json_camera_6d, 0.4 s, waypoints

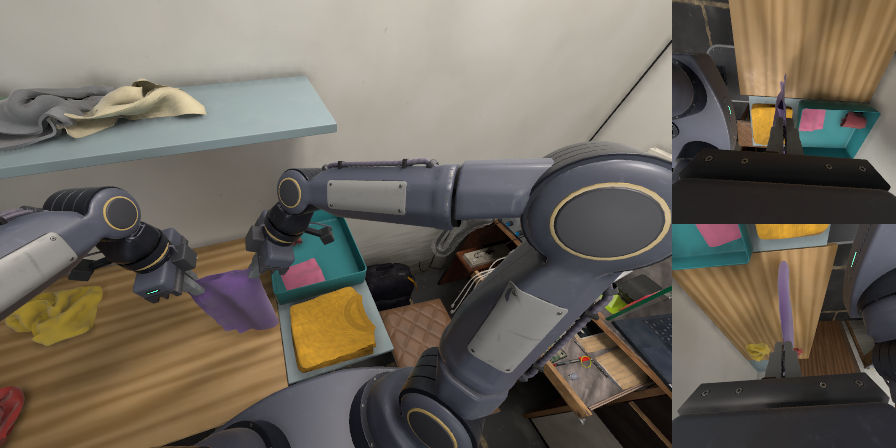R -165 95 496, -54 66 53, 28 73 -62, 2. L -274 124 482, 12 61 78, -28 -74 62, 2. Base. Camera 1572, 0 -68 -73
{"right": {"position": [-0.165, 0.095, 0.496], "rotation": [0.795, 0.186, 0.577, 0.280, 0.732, -0.621], "gripper": 0.002}, "left": {"position": [-0.274, 0.124, 0.482], "rotation": [-0.953, 0.293, -0.077, -0.276, -0.736, 0.618], "gripper": 0.002}, "base": [0.000, 0.000, 0.000]}

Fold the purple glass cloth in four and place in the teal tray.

{"right": {"position": [-0.221, 0.148, 0.466], "rotation": [0.813, 0.209, 0.543, 0.279, 0.679, -0.680], "gripper": 0.000}, "left": {"position": [-0.331, 0.179, 0.452], "rotation": [-0.950, 0.301, -0.086, -0.277, -0.680, 0.679], "gripper": 0.000}, "base": [0.000, 0.000, 0.000]}
